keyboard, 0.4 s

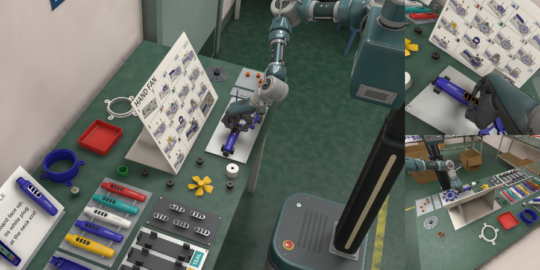R 176 1177 1168, -2 99 -12, -95 1 31, 6, tips 18 32 106, 18 61 108, 6 44 64, -10 41 57, -22 41 52. Base. Camera 1963, 4 72 69, 100 -5 0

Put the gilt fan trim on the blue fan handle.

> z5 thumb 0 -3 1 index 0 4 1 middle 0 -1 2 ring 0 -1 1
